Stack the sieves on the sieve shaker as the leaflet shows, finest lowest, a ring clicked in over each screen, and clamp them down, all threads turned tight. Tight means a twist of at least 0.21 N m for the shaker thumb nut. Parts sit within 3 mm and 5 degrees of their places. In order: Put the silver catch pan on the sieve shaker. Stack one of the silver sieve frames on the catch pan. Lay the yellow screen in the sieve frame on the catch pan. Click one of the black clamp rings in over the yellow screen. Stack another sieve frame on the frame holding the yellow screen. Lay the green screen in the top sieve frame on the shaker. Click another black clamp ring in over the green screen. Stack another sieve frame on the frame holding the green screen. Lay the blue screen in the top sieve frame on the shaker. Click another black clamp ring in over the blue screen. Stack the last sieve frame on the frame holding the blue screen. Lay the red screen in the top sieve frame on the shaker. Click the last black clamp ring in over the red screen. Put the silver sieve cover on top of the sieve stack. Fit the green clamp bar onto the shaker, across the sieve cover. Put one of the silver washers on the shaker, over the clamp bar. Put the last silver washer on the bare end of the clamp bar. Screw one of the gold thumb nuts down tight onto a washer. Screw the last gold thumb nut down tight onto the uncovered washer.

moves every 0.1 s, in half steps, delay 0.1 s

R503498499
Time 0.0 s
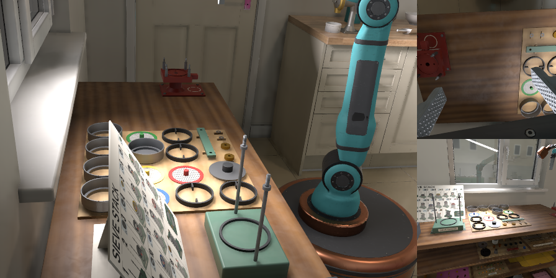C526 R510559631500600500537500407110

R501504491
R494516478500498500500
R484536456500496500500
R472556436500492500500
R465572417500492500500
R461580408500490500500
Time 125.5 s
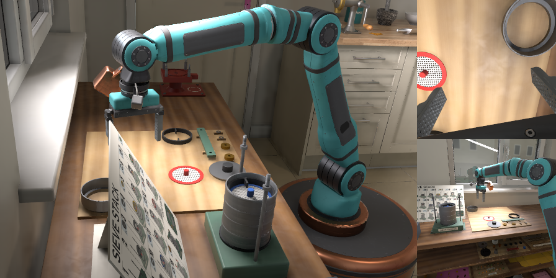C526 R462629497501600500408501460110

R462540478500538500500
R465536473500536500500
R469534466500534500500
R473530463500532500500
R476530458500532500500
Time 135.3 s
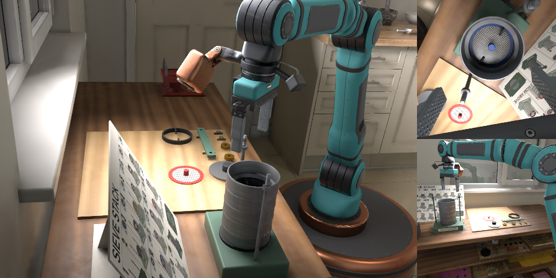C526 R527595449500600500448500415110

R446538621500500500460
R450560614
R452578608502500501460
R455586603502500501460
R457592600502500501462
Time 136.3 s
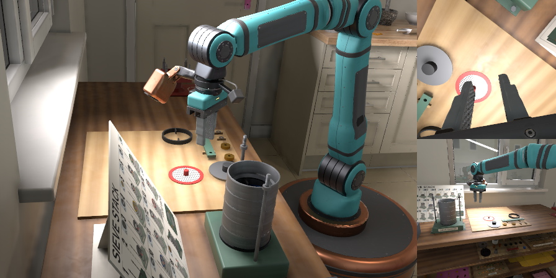C526 R506623493501600500448500414032

R459594596
R463594585
R470594568
R481580545
R491562523
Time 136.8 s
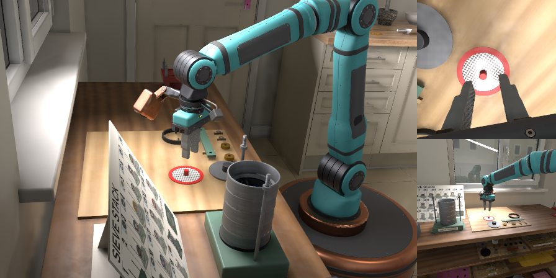C526 R498643512501600500448500414032

R497534510
R501514503
hold
hold
hold
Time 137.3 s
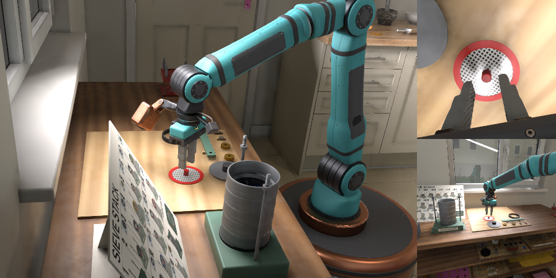C526 R496651514500600500448500414032

R502512501
R502526501
R502536501
R502534501
R502522501
hold
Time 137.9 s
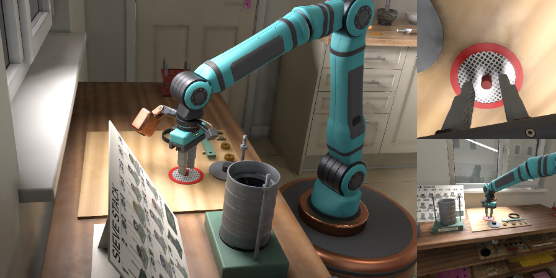C526 R496656514500600500448501414032

hold
hold
R502498501500500500474
hold
hold
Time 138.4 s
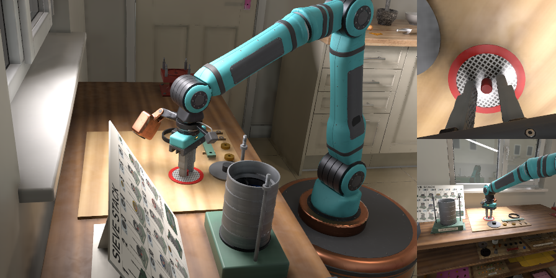C526 R497658514500600500448501414015

hold
R502492501
R502478501
R501460503
R501440503
R501436503
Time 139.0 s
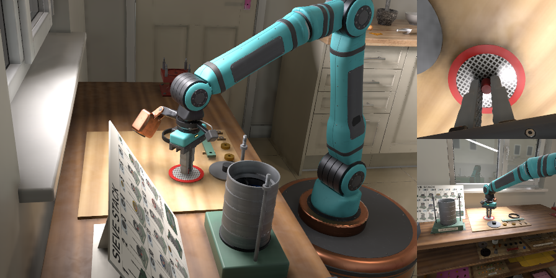C526 R497656514500600500448501414013

R502442501
R502462501
R500478500
hold
hold
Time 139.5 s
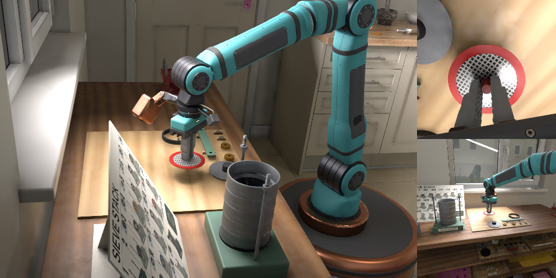C526 R497646514500600500448501414013

hold
R502480501
R503458499
R507424492
R511400481
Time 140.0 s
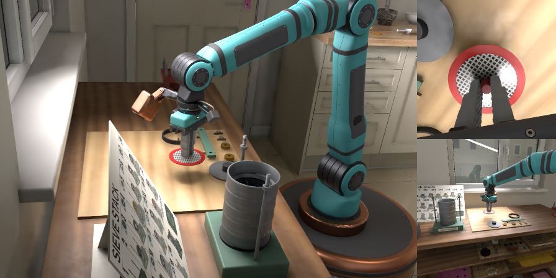C526 R497642514500600500448501414013

R520386461
R529384441
R539392421
R546402409
R548410401498500499500
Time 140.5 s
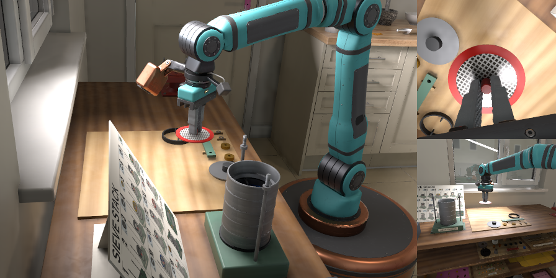C526 R502620503500600501448501414013

R550414397
R550414397
R550416397
R550416397
R550416397
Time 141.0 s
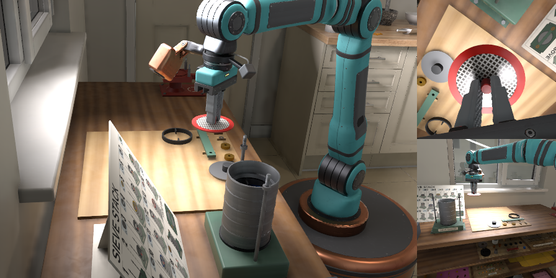C526 R512602482500600500448500415013

R552424394
R555436389
R558456383
R560478380
R557512385
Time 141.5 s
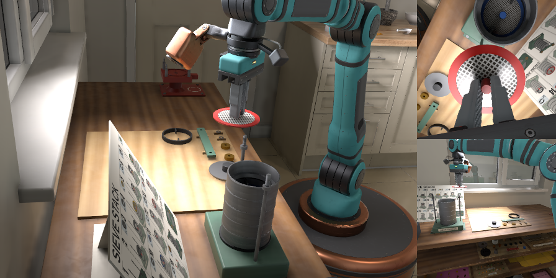C526 R522589458500600500448500415013

R550544397
R536578429
R521594459
R511588485
R504566498
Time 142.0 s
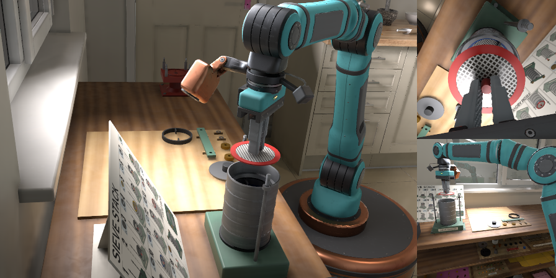C526 R531601441501600500448501415013

R502536501
R501514503
hold
hold
R501506503
R502518504
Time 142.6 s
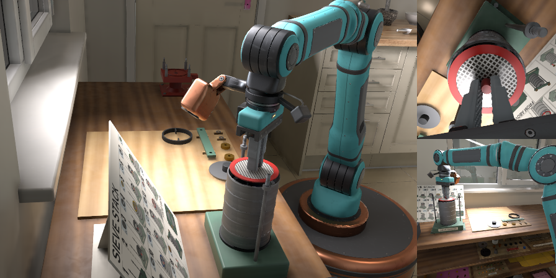C526 R531608440500600500448500415013

R502532504
R502540504
R501536503
R501528503
R501514503
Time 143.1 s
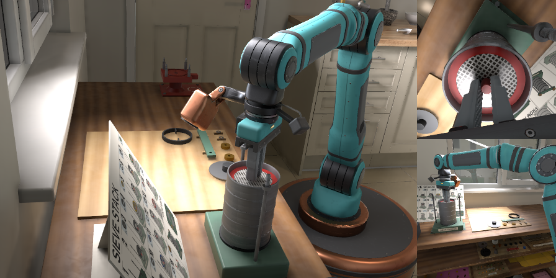C526 R531615440501600500448500415013

R501506503499500502515
hold
hold
R502496501
hold
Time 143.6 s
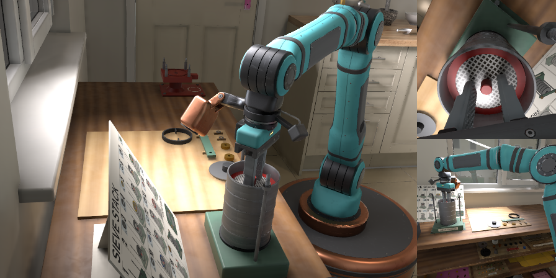C526 R531617440500600500448500415028

hold
R501478503
R500456504
R499422509
R496400519
R488392544
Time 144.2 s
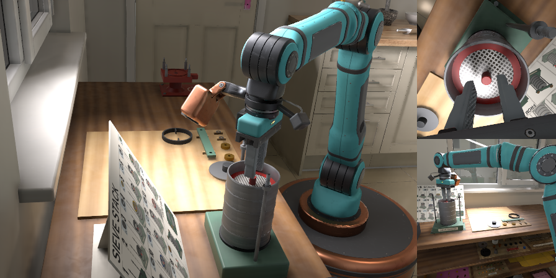C526 R531609441500600500448500415028

R478400575
R468428604
R460456622
R456484632
R456500636
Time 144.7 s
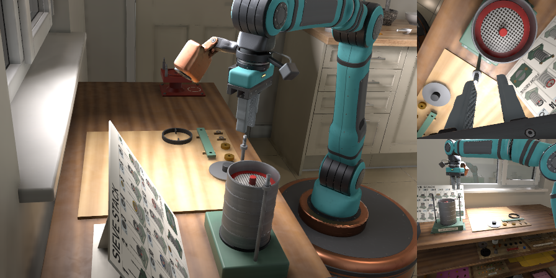C526 R525594458500600499448499415028

R456512636
R457522635502500501530
R456532632
R458542628
R460554625
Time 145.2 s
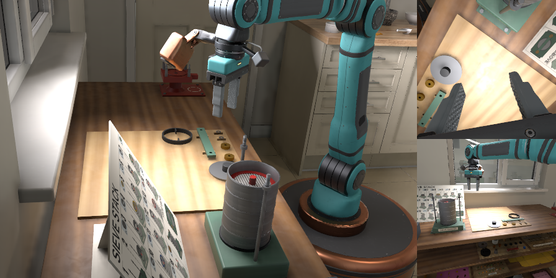C526 R516598486500600500448500414058

R462562621
R462568619
R463570617
R463572617
R464572615
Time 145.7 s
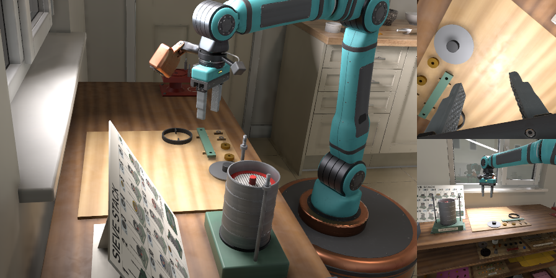C526 R507612511500600500448500414058

R464572615
R464572615
R464572615
R464572615
R464572615
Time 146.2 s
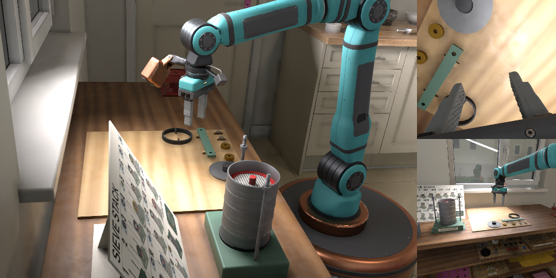C526 R499627535500600500448500414058

R464572615
R462572614
R462572614
R465570609
R467564601
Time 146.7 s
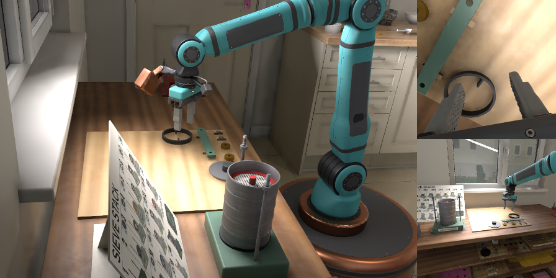C526 R491643558500600499448500414058

R475550580
R480534558
R491518532
hold
R501500503500500500500
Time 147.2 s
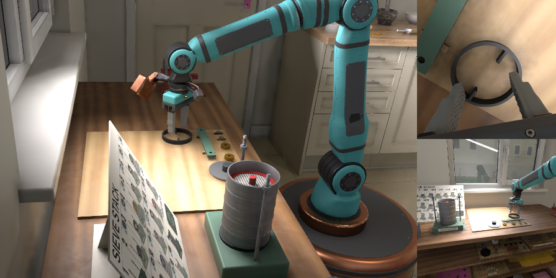C526 R487652572500600500448500414058

hold
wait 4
R502498497
hold
hold
R503498499
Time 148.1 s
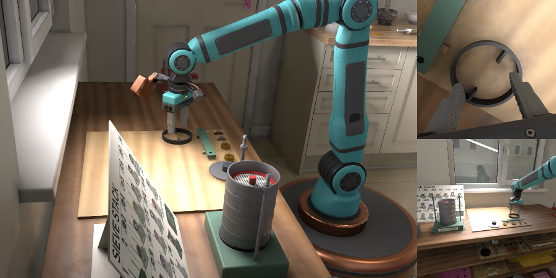C526 R487652572500600500448500415058

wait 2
R503512499
R504524498
R504534498
R503532499
R502520501
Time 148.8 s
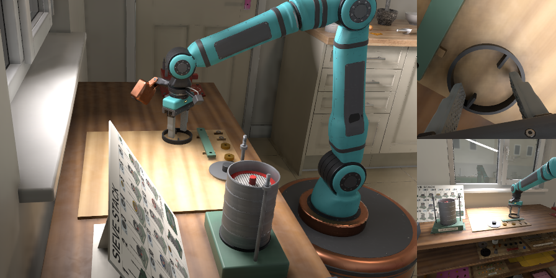C526 R487656572500600500448500415058

R502510501500500500515
hold
R503498499
hold
R503496499
R503486499
R502474501
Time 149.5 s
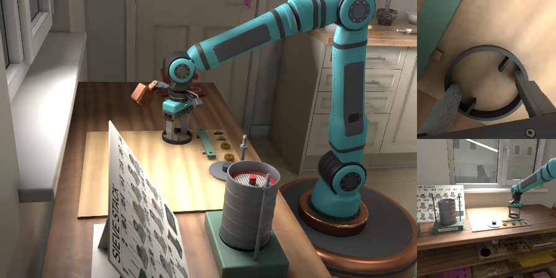C526 R487659572500600500448500415069

R502458501
R502450501
R501452498
R503462499
R501476498
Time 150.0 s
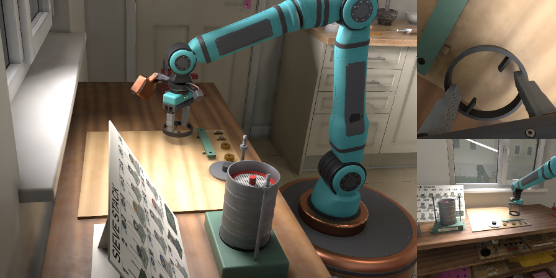C526 R487651572500600500448500415069

hold
hold
R502498501
hold
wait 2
R507488483500500500513
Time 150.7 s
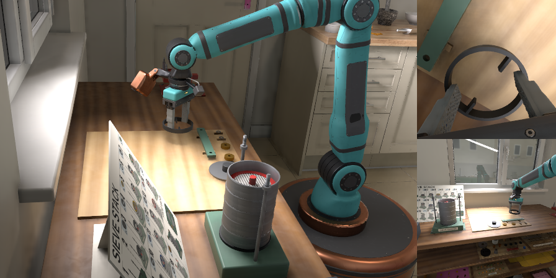C526 R487649572500600500448500415069

R514476464
R524456435
R532440412
R538428395
R541424385
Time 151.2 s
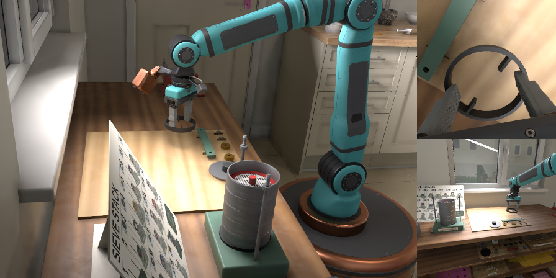C526 R490643564500600500448500414070

R541422381
R541424381
R541422381
R541422381
R544422380
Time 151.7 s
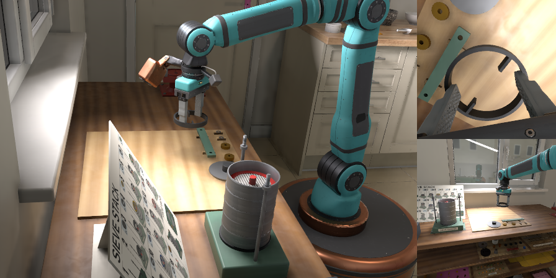C526 R498628539500600500448500415071

R542422379
R542422379
R541422381
R541422381
R541422381
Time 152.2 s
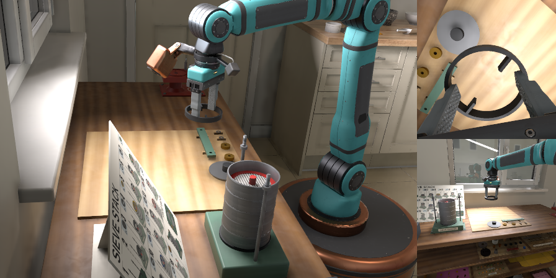C526 R506612514500600500448500415071

R542426379
R544432375
R545440374
R547450370
R546462367
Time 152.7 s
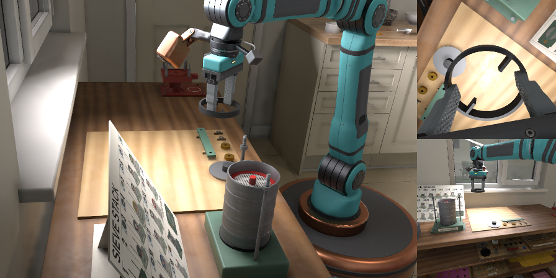C526 R515597488500600500448500415071

R547472366
R547482363
R547492363
R548506364
R545522374
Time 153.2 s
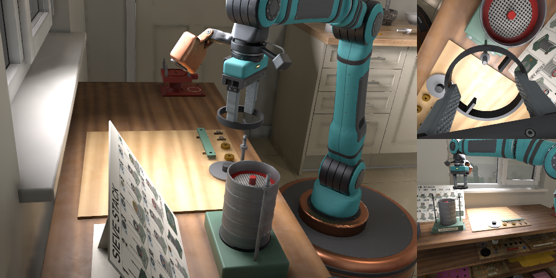C526 R524591459500600500448500415071

R535556403
R523582440
R511586474
R506568494
R502538501
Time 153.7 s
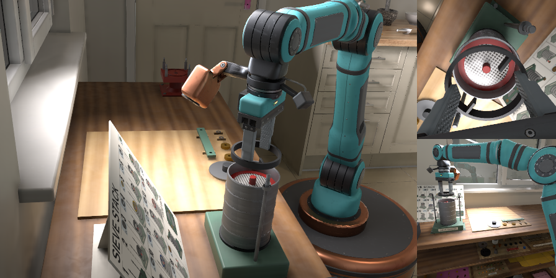C526 R531603440500600500448500415071

hold
hold
R501498503
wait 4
R500496504
hold
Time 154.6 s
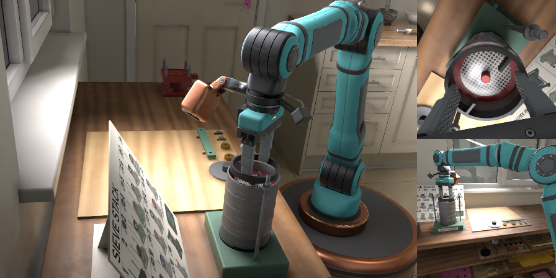C526 R531609440500600500448500415071

hold
hold
R502496504
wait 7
R501508503
R501518503
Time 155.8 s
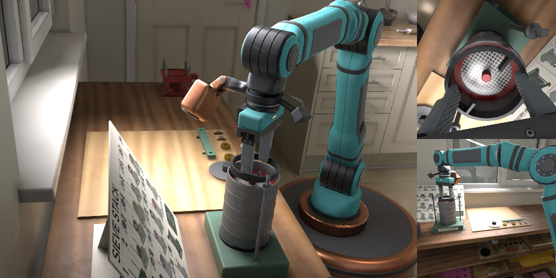C526 R531609440500600500448500415071

R501532503
R501538503
R501536503
R501530503
R501526503
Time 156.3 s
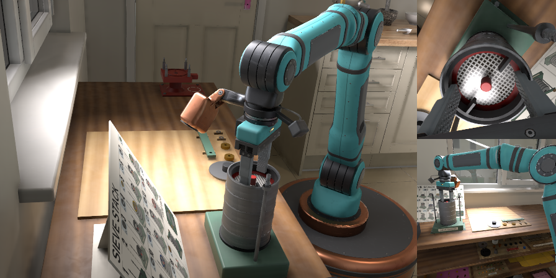C526 R531616440501600500448500415071

R501524503
R501526503
hold
R501516503
R501508503
R501500503
R501492503
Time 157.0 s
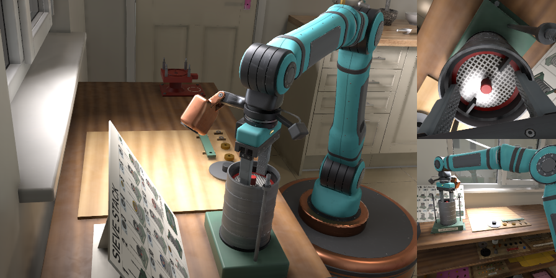C526 R531616440500600500448500415071

hold
hold
hold
hold
hold
hold
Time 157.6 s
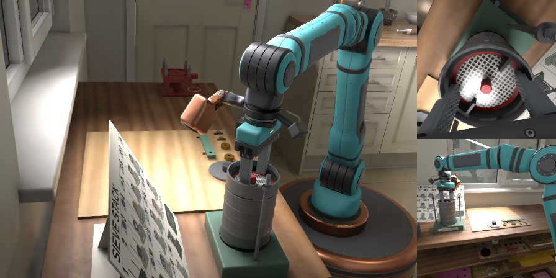C526 R531616440500600500448500415071

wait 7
R501498503
R501500503
hold
R502500501
hold
R502498501500500500490
R501498503500500500490
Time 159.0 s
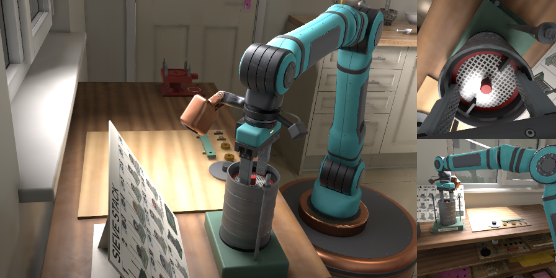C526 R531616440500600500448500415071

hold
hold
hold
hold
R501478503500500500497
R501458505
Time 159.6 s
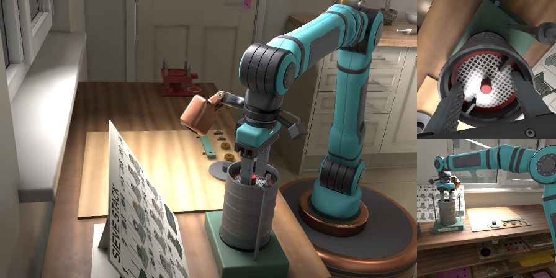C526 R531616440500600500448500415058

R508426518
R516410537
R529428570500502500500
R542462600
R548506620
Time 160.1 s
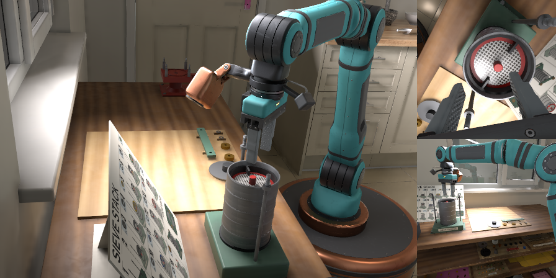C526 R534603447500600500448500415058

R552532627500502500492
R544550627
R536558627
R520564625
R508568622502502501500
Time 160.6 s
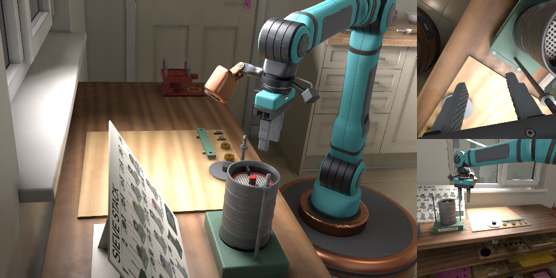C526 R543611473500600499447500415050

R491574620
R479578617
R466580612
R456582609499502502500
R449582605
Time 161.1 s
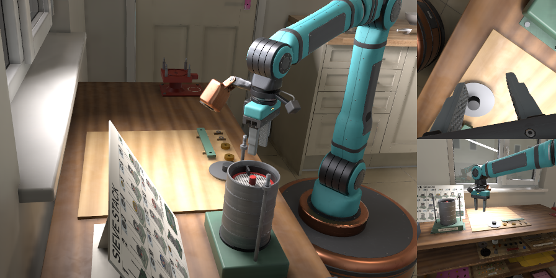C526 R539628497500600500446500416050

R447582601
R447578596502502501500
R449574588
R459558571
R473542551
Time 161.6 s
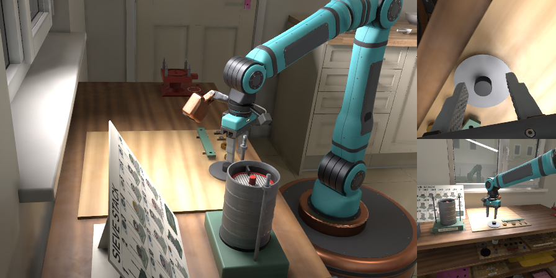C526 R529645517501600500445500417050

R486520529
R495508513
hold
hold
hold
hold
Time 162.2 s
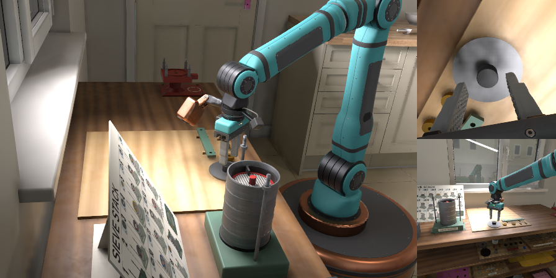C526 R526649522500600500445500417050

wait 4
R500514500
R501528498
R501540498
R501538498
R502526501
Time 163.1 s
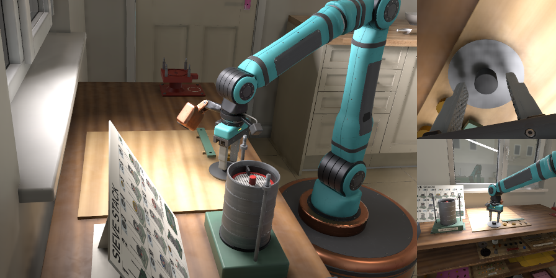C526 R526654521500600500445500417050

hold
hold
hold
R501498503500500500470
hold
hold
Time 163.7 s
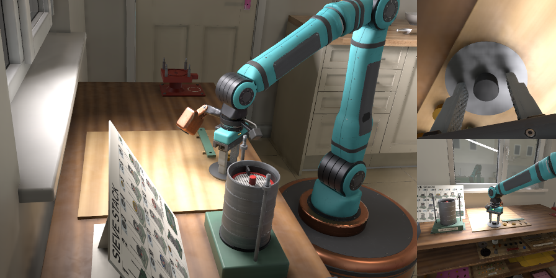C526 R526656521500600500445500417041

R502498501
R502488501
R502470501
R502454501
R502446501
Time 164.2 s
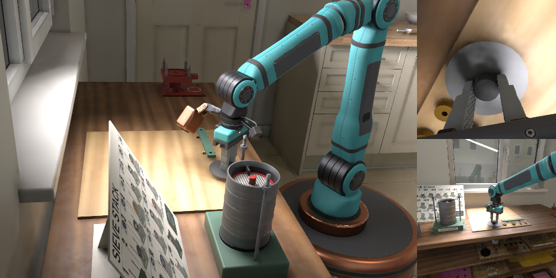C526 R526654521500600500445500417029

R502456501
R502472501
hold
hold
hold
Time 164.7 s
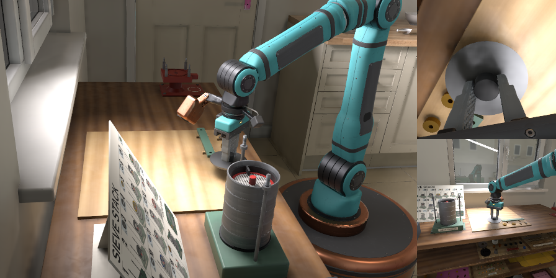C526 R526648521500600500445500417029

R500478500
R503458495
R507428476
R513410454
R518400429
R523398412498498499500
